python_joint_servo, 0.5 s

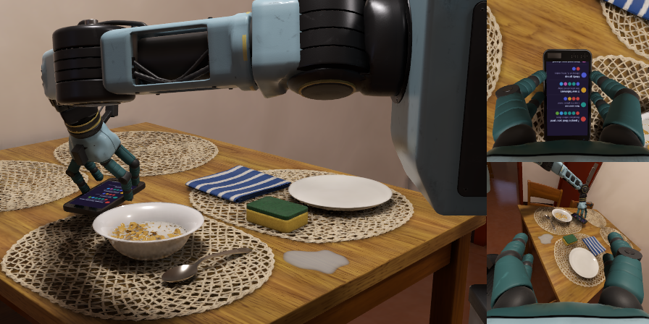R joints 37 42 -19 112 116 -78 23, 421 -72 309, -8 95 -31, 91 20 36, 112, tips 19 -66 131, 19 66 131, -19 66 131, -19 -66 131. L joints 61 79 -74 64 -69 56 -136, 519 568 63, 43 -18 -89, -38 -92 0, 61, tips 19 39 131, 19 -38 131, -19 -45 131, -19 45 131. Torso joints 633. Camera -648 321 441, 96 1 -28, 1 -100 0
right.servo_j([0.646, 0.727, -0.327, 1.961, 2.029, -1.361, 0.397])
right.gripper.move(0.112)
right.move_thumb(0.019, -0.066, 0.131)
right.move_index(0.019, 0.066, 0.131)
right.move_middle(-0.019, 0.066, 0.131)
right.move_ring(-0.019, -0.066, 0.131)
left.servo_j([1.072, 1.375, -1.295, 1.120, -1.211, 0.971, -2.377])
left.gripper.move(0.061)
left.move_thumb(0.019, 0.039, 0.131)
left.move_index(0.019, -0.038, 0.131)
left.move_middle(-0.019, -0.045, 0.131)
left.move_ring(-0.019, 0.045, 0.131)
torso.move(0.633)

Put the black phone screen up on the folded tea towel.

right.servo_j([0.645, 0.728, -0.326, 1.961, 2.029, -1.361, 0.397])
left.servo_j([1.156, 1.279, -1.306, 1.246, -1.448, 0.950, -1.992])
left.gripper.move(0.062)
left.move_index(0.019, -0.039, 0.132)
left.move_middle(-0.019, -0.010, 0.125)
left.move_ring(-0.019, 0.011, 0.125)
